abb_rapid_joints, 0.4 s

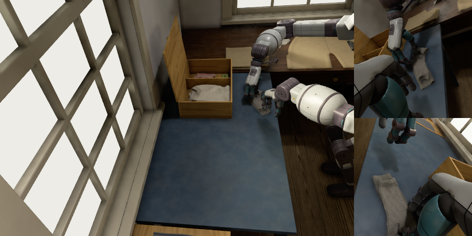R joints 104 40 -72 111 74 -67 6, 687 -8 46, -4 -6 -100, 48 87 -7, 38, tips 21 28 153, 30 87 155, 6 87 154. L joints 145 71 -115 125 100 -45 -13, 606 215 109, 0 0 -100, -47 88 0, 50, tips 21 -23 153, 30 -94 154, 5 -93 154. Torso joints 314. Base. Camera 829 1408 1156, 18 -72 -67, -98 -14 -11
T_ROB_R: MoveAbsJ [103.6,40.4,-72.0,111.1,73.6,-66.6,6.4], vmax, fine, tool0;
T_ROB_R: g_MoveTo 38.5;
T_ROB_R: Set_thumb [21.4,28.4,153.1];
T_ROB_R: Set_index [30.0,87.5,154.6];
T_ROB_R: Set_middle [5.8,87.1,154.2];
T_ROB_L: MoveAbsJ [145.2,70.8,-114.7,125.0,100.0,-45.4,-12.6], vmax, fine, tool0;
T_ROB_L: g_MoveTo 50.4;
T_ROB_L: Set_thumb [21.4,-22.7,153.3];
T_ROB_L: Set_index [30.0,-93.6,154.4];
T_ROB_L: Set_middle [5.5,-93.3,154.3];
Set_torso [313.7];
Set_base [0.0,0.0,0.0];

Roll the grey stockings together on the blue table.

T_ROB_R: MoveAbsJ [103.4,41.1,-71.4,111.7,74.0,-65.9,6.2], vmax, fine, tool0;
T_ROB_R: g_MoveTo 38.3;
T_ROB_R: Set_thumb [21.4,28.6,153.1];
T_ROB_R: Set_index [30.1,87.4,154.6];
T_ROB_R: Set_middle [5.9,87.2,153.9];
T_ROB_L: MoveAbsJ [145.2,70.7,-114.7,125.0,99.9,-45.4,-12.6], vmax, fine, tool0;
T_ROB_L: g_MoveTo 50.5;
T_ROB_L: Set_thumb [21.2,-22.3,153.4];
T_ROB_L: Set_index [30.1,-93.5,154.4];
Set_base [0.1,0.2,0.0];
